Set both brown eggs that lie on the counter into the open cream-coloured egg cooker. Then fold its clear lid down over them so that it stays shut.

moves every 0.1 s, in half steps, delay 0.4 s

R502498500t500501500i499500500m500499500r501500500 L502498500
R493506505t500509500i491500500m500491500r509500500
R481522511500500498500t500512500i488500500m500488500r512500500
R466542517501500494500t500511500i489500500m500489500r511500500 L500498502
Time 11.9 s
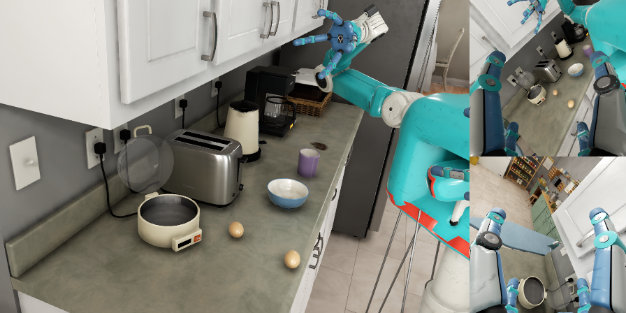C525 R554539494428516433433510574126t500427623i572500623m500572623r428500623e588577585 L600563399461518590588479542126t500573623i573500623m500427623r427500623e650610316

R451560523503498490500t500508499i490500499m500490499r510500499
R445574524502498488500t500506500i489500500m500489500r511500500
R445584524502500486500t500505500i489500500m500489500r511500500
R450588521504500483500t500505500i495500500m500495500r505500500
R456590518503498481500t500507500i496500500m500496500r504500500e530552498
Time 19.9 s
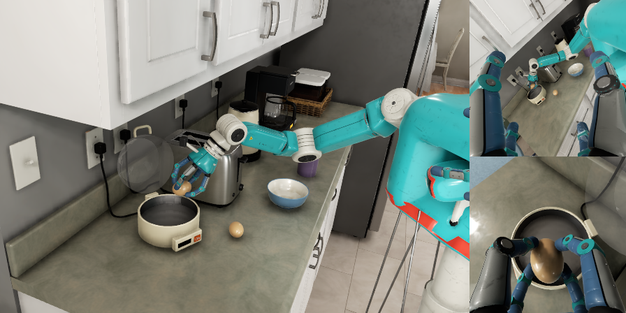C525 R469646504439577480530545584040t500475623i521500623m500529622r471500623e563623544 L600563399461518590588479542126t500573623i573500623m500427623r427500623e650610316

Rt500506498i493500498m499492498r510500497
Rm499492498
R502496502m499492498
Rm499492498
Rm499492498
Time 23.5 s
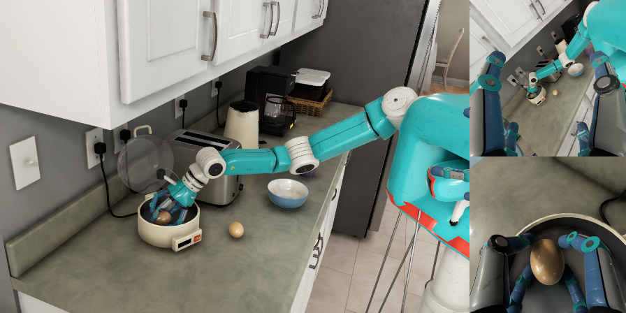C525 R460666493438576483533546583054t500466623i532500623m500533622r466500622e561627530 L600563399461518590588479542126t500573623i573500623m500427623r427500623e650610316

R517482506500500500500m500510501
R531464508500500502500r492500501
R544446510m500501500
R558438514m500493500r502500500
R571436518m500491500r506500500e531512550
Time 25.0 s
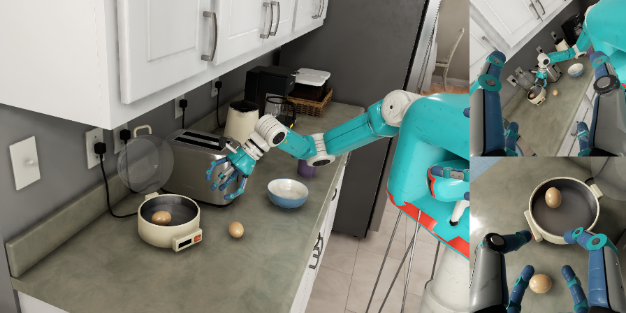C525 R505643502438576481531546583060t500464623i536500623m500537624r464500623e584634558 L600563399461518590588479542126t500573623i573500623m500427623r427500623e650610316

R533570502500498498500e561522504
R508556499
R495534497
R498514498
R500502500
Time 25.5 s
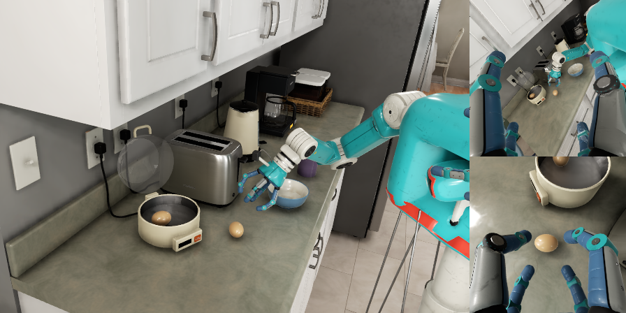C525 R525657504439577480530545584060t500464623i536500623m500537624r464500623e604639564 L600563399461518590588479542126t500573623i573500623m500427623r427500623e650610316

hold
hold
hold
hold
R500498498
hold
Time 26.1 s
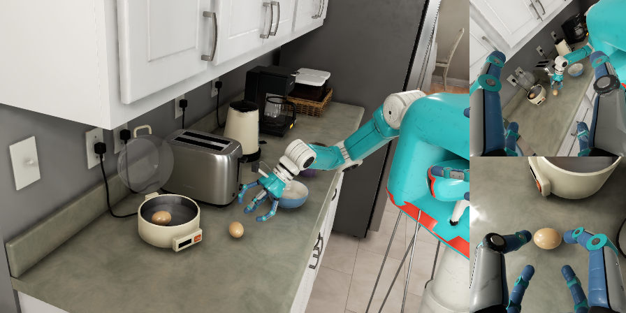C525 R524662504440577480530545584060t500464623i536500623m500537624r464500623e606640563 L600563399461518590588479542126t500573623i573500623m500427623r427500623e650610316

R500498500
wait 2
R492514497
R479534495
R469548492
R464552489
R470544490
R481526495
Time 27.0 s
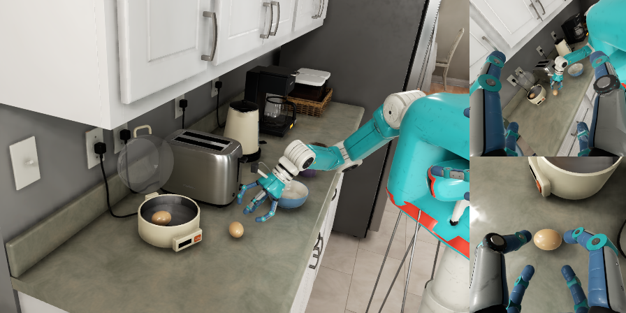C525 R522664503440577480530545584060t500464623i536500623m500537624r464500623e605641562 L600563399461518590588479542126t500573623i573500623m500427623r427500623e650610316

R494512497
hold
R500498500
hold
Rt500504500i496500500m500495500r504500500
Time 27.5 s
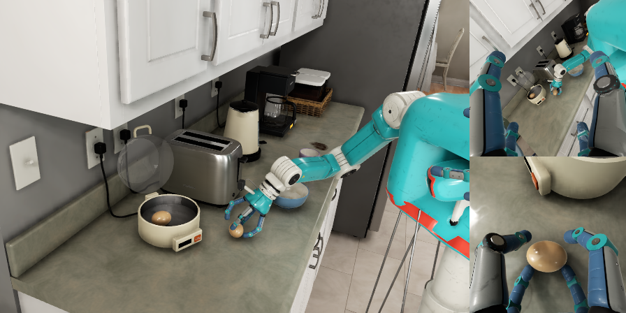C525 R515675501440577480530545584060t500464623i536500623m500537624r464500623e602644558 L600563399461518590588479542126t500573623i573500623m500427623r427500623e650610316

R500498502t500505500i495500500m500494500
R500500500t500505500i495500500r504500500
R498500500t500505500i495500500m500494499r504500500
R498500500t500505500i495500500m500494499r504500500
R500500500t500505500i495500500m500494500r504500500
R500500500t500501500i495500500m500499500r505500500
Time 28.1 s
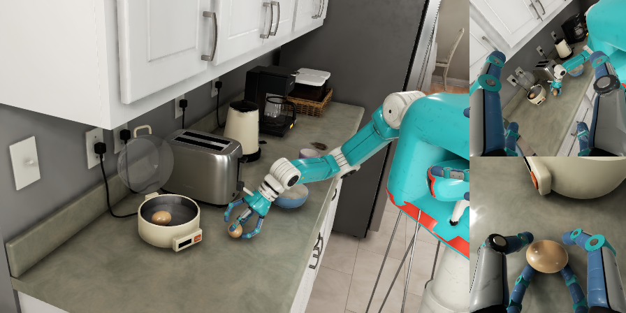C525 R515676501440577480530545584051t500468623i532500623m500532624r467500623e602644557 L600563399461518590588479542126t500573623i573500623m500427623r427500623e650610316

Ri495500500r499500500
Rt500503499i499500500m500497499r501500500
Rt500507498i494500498m500491497r507500498
Rt500510497i489500496m500486496r513500496
Rt500512496i487500495m500484495r515500495
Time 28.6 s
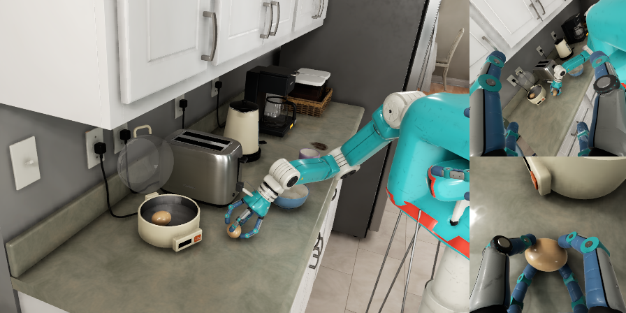C525 R514676501440577480530545584046t500470624i527500623m500530624r470500623e602644557 L600563399461518590588479542126t500573623i573500623m500427623r427500623e650610316

hold
R502486502r513500496
R502470502
R492448501
R478432503
